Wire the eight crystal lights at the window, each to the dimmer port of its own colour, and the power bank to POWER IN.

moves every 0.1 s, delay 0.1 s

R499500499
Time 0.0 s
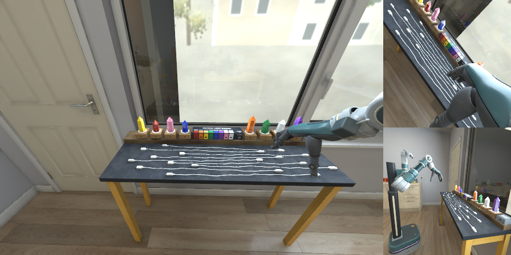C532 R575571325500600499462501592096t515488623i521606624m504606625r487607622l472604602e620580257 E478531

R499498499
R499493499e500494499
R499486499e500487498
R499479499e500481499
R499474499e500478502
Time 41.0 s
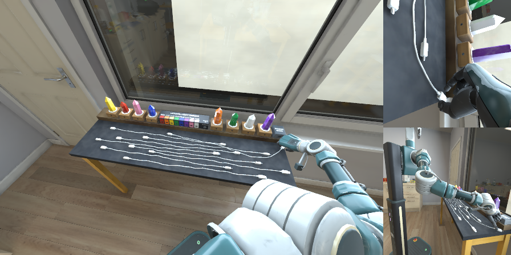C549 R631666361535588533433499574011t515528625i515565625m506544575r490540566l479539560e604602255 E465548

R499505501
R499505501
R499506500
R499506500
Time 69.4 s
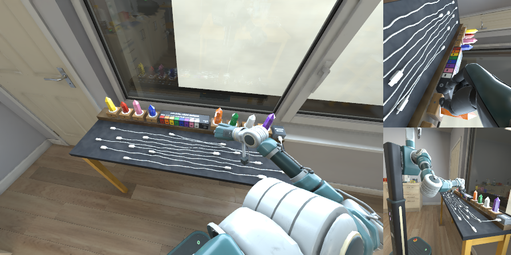C549 R530641363510575565402498517002t515535625i516559626m507544574r490540566l479539560e597611264 E465548

R449497500504499499500
R457497500
R465498499502500500500
R480498499
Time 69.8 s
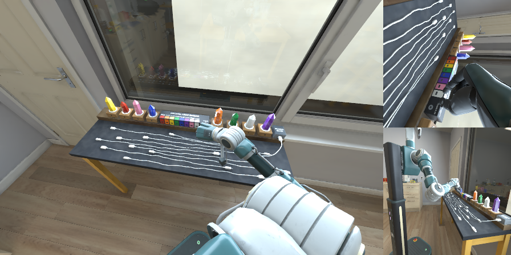C549 R514640363510573568401498517002t515535625i516559626m507544574r490540566l479539560e587620270 E465548

hold
hold
hold
hold
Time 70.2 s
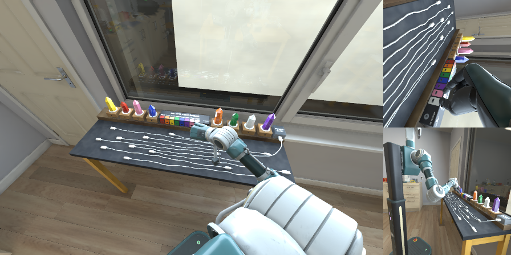C549 R511640363510572568401498517002t515535625i516559626m507544574r490540566l479539560e585621271 E465548

hold
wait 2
R501499499
hold
hold
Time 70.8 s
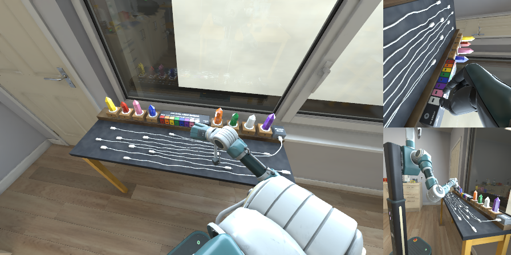C549 R511640363510572568401498517002t515535625i516559626m507544574r490540566l479539560e586621271 E465548

hold
B502502500
B510509500
B520519500
B532530499
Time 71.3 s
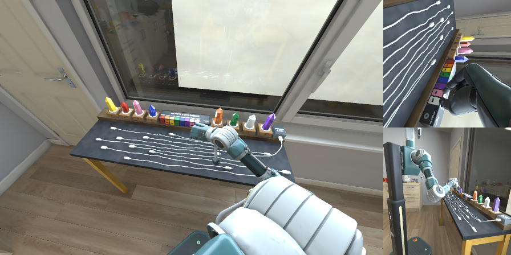C549 R511640363510572568401497517002t515535625i516559626m507544574r490540566l479539560e582621271 E465548

B540538499
B546544499
B547546500
B546545500
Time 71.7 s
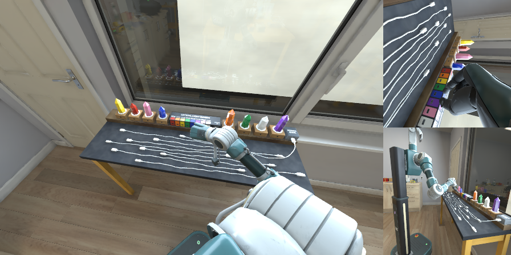C549 R511640363510572568401498517002t515535625i516559626m507544574r490540566l479539560e582621271 E465548

B542540500
B536534499
B527525499
B517516499
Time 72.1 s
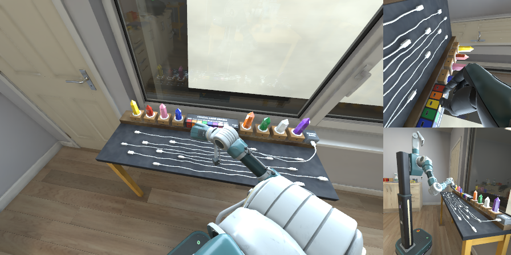C549 R512640363510572568401498517002t515535625i516559626m507544574r490540566l479539560e587621270 E465548

hold
hold
R500500498
hold
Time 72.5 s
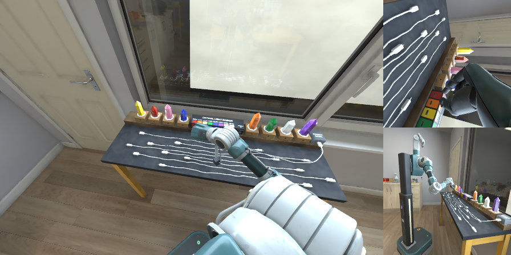C549 R512640363510572568401498517002t515535625i516559626m507544574r490540566l479539560e586621270 E465548

hold
hold
R499499499
hold
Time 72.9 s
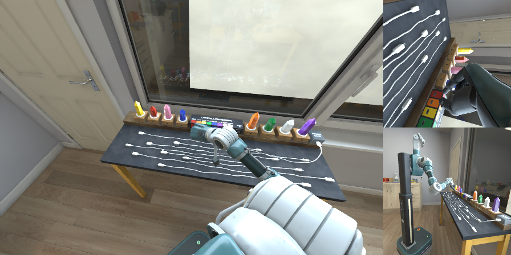C549 R511640363510572568401498517002t515535625i516559626m507544574r490540566l479539560e586621271 E465548

hold
Ri500501500
Rt500493501i499509501
Rt500478502i499526502
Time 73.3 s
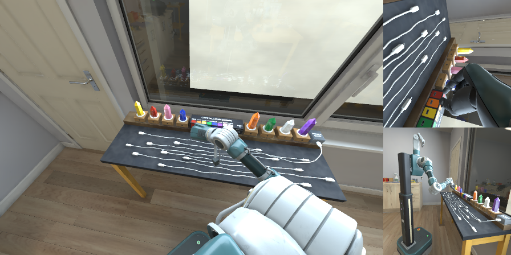C549 R511640363510572568401498517004t515533625i516561626m507544574r490540566l479539560e585621271 E465548

Rt500465501i498535500
Rt501464498i500535497
Rt501473496i501522496
Ri501511497
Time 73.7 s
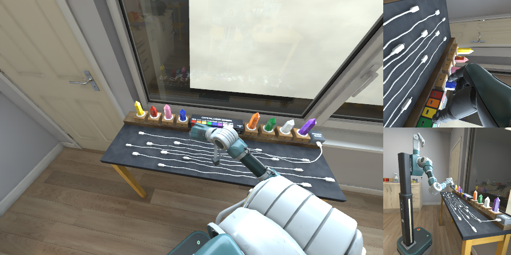C549 R511640363510572568401498517068t516491624i515604624m507544574r490540566l479539560e585621271 E465548

Rt500494498
hold
R500501501t500504501i500497501
R502507506t500509501i500492501
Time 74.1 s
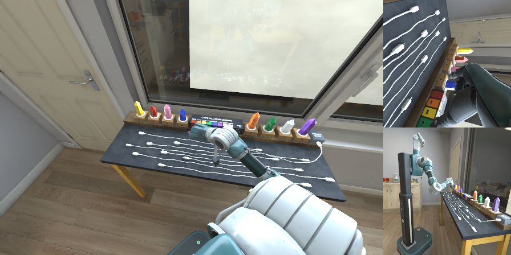C549 R511640363510572568401498517070t516489623i515603625m507544574r490540566l479539560e585621271 E465548

R504515513t500514501i500488500
R506523520t500513498
R506528523t499512492i500495497
R505533519t500513485i500494490
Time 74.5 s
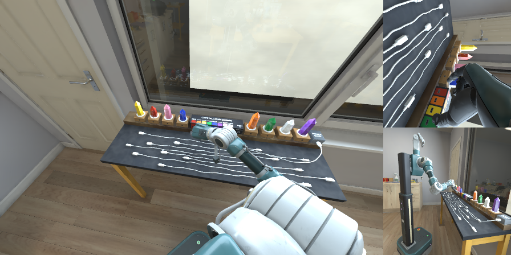C549 R514650372510573568401498517043t515508619i515589624m507544574r490540566l479539560e585620274 E465548

R504533513t501510485i501489482
R502532505500499499500t501510490i501489485e494504500
R500527501t501511496i501490492e494505498
R499521498t501510499i501490499e496504498
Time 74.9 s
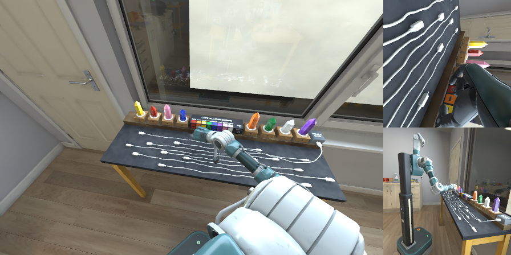C549 R514661375510573568401499516025t517520607i516576608m507544574r490540566l479539560e583622274 E465548

R499515498t501510499i501488500
Ri502488500
R500502499i501495500
Rt500504500i501495500
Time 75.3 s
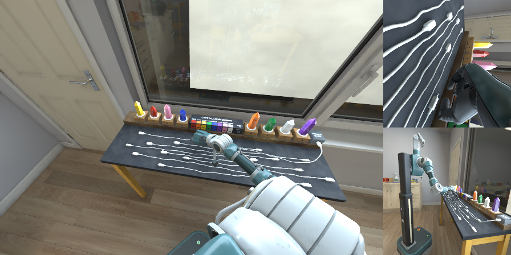C549 R514665375510573568401498516008t518530606i518562608m507544574r490540566l479539560e582623274 E465548

Rt500505500
Rt500498499i501495498
Rt500497500i500499500
R500499504t500502500
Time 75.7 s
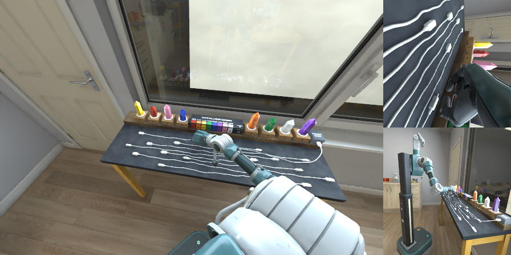C549 R514665375510573568401498516005t517531606i519558607m507544574r490540566l479539560e582623274 E465548

R501500513t500503501
R502502521500501499500t500504500
R502504523t501504497i501494497m500500499r500500499l500500499
R501506519500501499500t500501500i500499500m499500500r500499500l501500500
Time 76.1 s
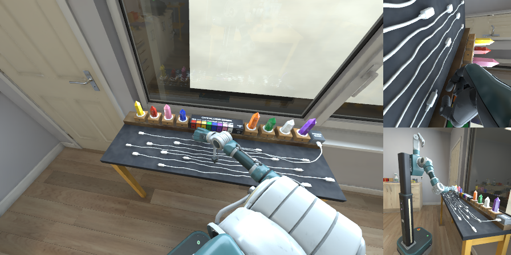C549 R515667383511573568401499517000t518536605i519556607m507544574r490540566l478539559e581622280 E465548

R501507512t500503498i500497498m500500499r500500499l500500499
R501506505t499499501i499503501m500500501r500500501l500500501
Rt500499501
R500500499
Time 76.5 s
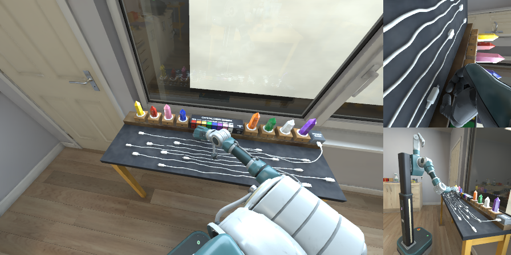C549 R516669386512573568401500517001t518535606i518559607m506544574r490540566l478539560e579621283 E465548

hold
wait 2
R500502499
R500504499
R500506499
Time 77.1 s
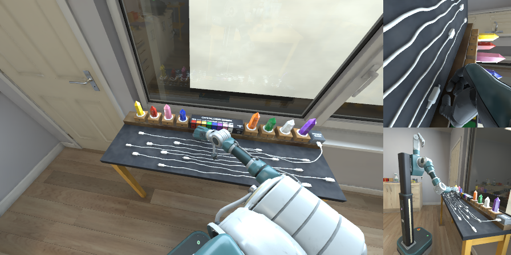C549 R516670386512573568401500517001t518535606i518559607m506544575r490540566l478539560e579621283 E465548

R499505499
R499505499
R499505498
R500505498
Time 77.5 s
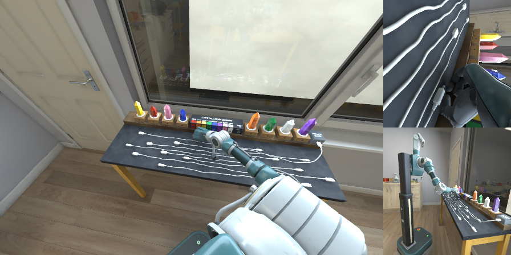C549 R516672386512573568402500517001t518535606i518559607m506544575r490540566l478539560e579622283 E465548

R500506498
R500506499
R500499499
hold
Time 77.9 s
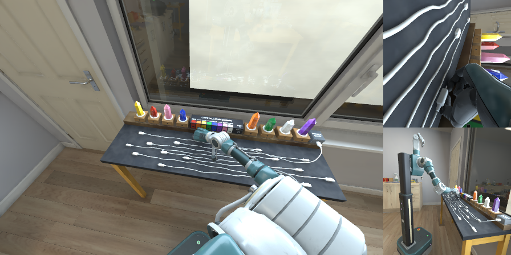C549 R516673386512573568401500517001t517535606i518559607m506544575r490540566l478539560e578622284 E465548

Ri500500501
hold
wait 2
R499500495
R499500491501500501500i500501500
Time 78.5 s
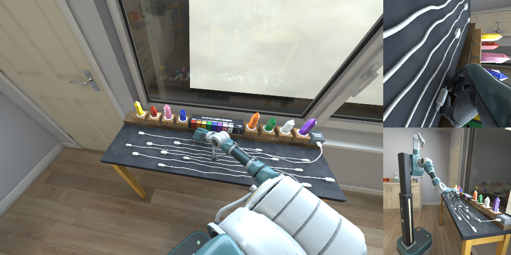C549 R516673386512573568401500517001t518535606i518558608m506544575r490540566l478539560e579622283 E465548

R498500488
R498500488
R498500489
R498499491
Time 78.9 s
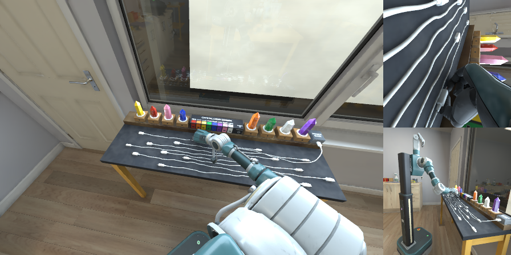C549 R515673382511572568402499517001t517535606i518559608m506544575r490540566l478539560e579623280 E465548

R499493493
R499486497499500501500
R500484499497505504500
R500488500494510508500
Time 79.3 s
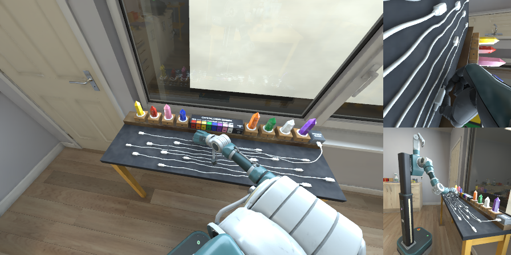C549 R515670380511573568402498518001t518535606i518559608m506544575r490540566l478539560e580623278 E465548

R500492499492514511500
R502492499492514511500
R503493498492514511500
R504493497492514511500
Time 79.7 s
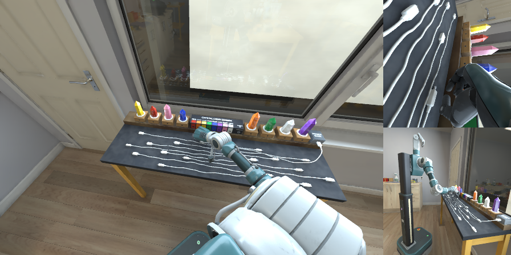C549 R516667380511582556409486538001t518535606i518559608m506544575r490540566l478539560e574628274 E465548

R504495496492514511500
R505497496492514511500
R505498496492514511500
R505498496492514511500
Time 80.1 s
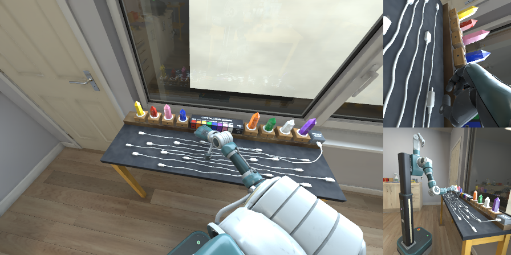C549 R517666378508589545419479555001t518535606i518559608m506544575r490540566l478539560e568632270 E465548

R505498496492513511500
R505499496492513511500
R505500496492514511500
R504500496492514511500
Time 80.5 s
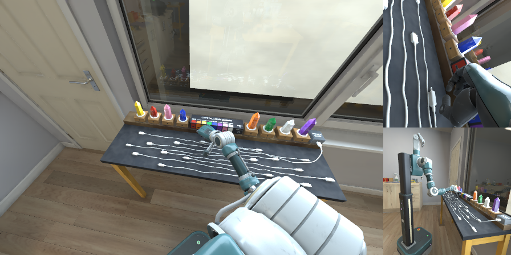C549 R519666376500595532437475574001t518535606i518559608m506544575r490540566l478539560e562635267 E465548

R504499496492514511500
R504499497492514511500
R504500497492514511500
R505500497492514511500
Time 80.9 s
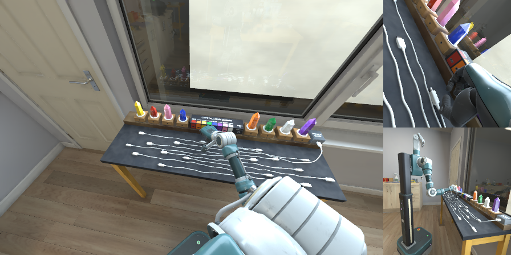C549 R521666375491597523454475585001t518535606i518559608m506544575r490540566l478539560e556637265 E465548

R505500497492514511500
R504500497492513511500e490502499
R503501496492513511500e499500500
R504501496492514511500e506499501
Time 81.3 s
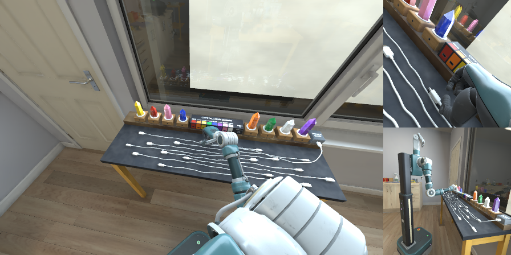C549 R522667374479597514475481595001t518535606i518559608m506544575r490540566l478539560e552638264 E465548

R504501497492514511500e506499501
R503501497492513511500e500500501
R503502498492513511500e499500501
R502502498492513511500e500500502
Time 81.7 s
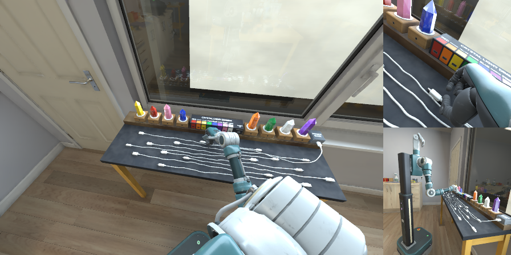C549 R523667373465593508498491600001t518535606i518559608m506544575r490540566l478539560e552638264 E465548

R502503499492513510500e500500502
R501503499494511509500e500499502
R500503499496507505500
hold
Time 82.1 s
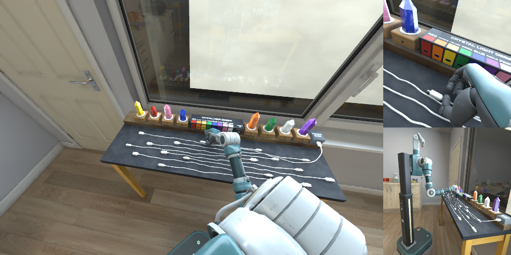C549 R523669373455589505514501599001t518535606i518559608m506544575r490540566l478539560e552638264 E465548

hold
hold
Rt500497500i500503500
R498499498t500496500i499503500
R496500498500501500500
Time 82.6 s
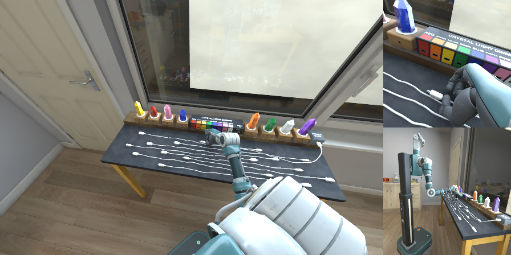C549 R523669373456589505514501599005t518533606i518561608m506544575r490540566l478539560e552638264 E465548

R494501498500502500500e500500500
R493502499500502500500e504500501
R494502499500502500500e506499501
R494502498e505499500
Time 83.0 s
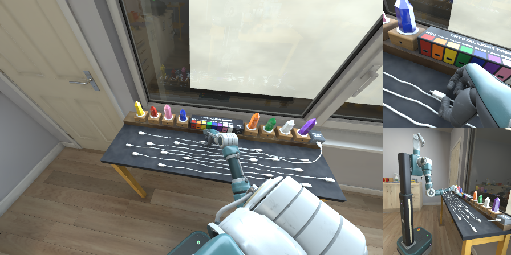C549 R521670373456589506517502599007t518531606i518562608m506544575r490540566l478539560e552638264 E465548

R496503498500502500500e502499499
R497504498e499500499
R499504500500502500500
R500503501
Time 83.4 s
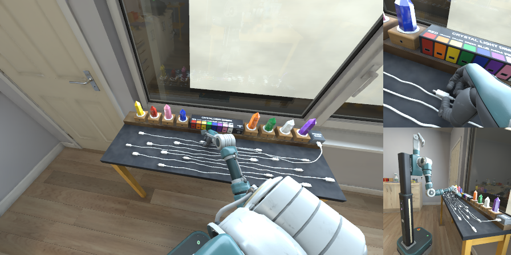C549 R520671372456589507519502598007t518531606i518562608m506544575r490540566l478539560e552638263 E465548

R501502503500502500500
R501501504
R501502504
R501503502
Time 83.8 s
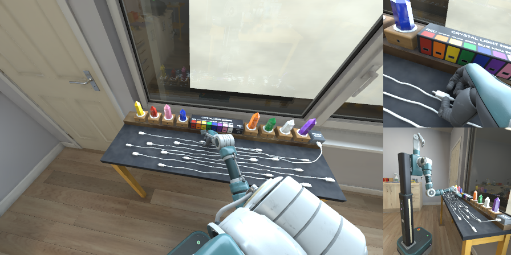C549 R520673374456589507521502598007t518531606i518562608m506544575r490540566l478539560e551638265 E465548

R500504500
R499505499
R499506499
R499506499
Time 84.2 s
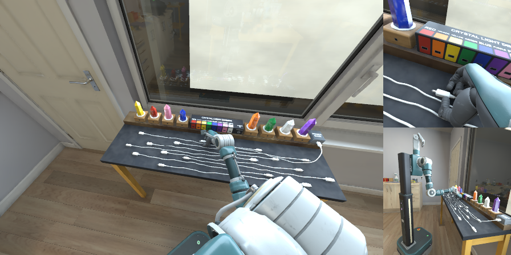C549 R520674375456589508521502598007t518531606i518562608m506544575r490540566l478539560e551638265 E465548

R500499499
hold
hold
R499499499
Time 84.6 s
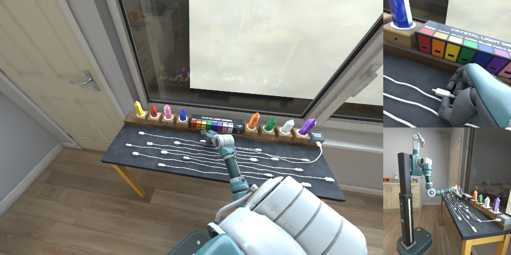C549 R520674375456589507521502598007t518531606i518562608m506544575r490540566l478539560e551638265 E465548

Rt499500501
hold
R499499499500499500500t500505500i501495500
R500499499500495500500
R500499499500494500500i500495500
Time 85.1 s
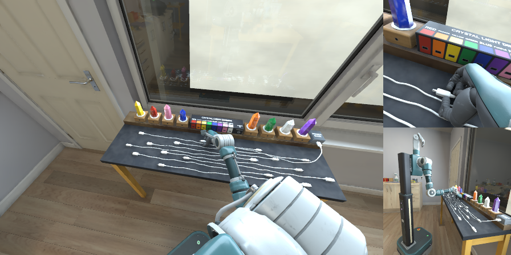C549 R520674375456589506519502598002t518534606i518559608m506544574r490540566l478539560e552638266 E465548

Rt500502498i500496498r500500499l501500499
Rt501511493i502488492m500500497r500500497l501500498
Rt503520487i505481486l501500497
Rt503522486i505479485m500500497r500500497
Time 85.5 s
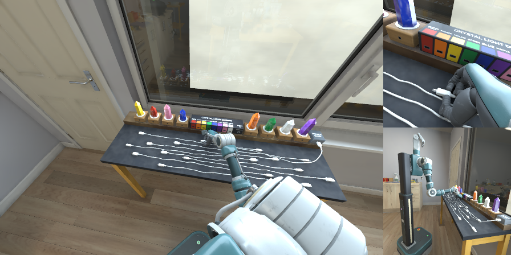C549 R520674375456589505515502599001t518535606i518558608m507544572r490540564l479539558e554637266 E465548

Rt503523485i505478484m500500497r500500497l501500497
Rm500500497r500500497
Rm500500497r500500497l500500498
Rm500500497r500500497l500500498
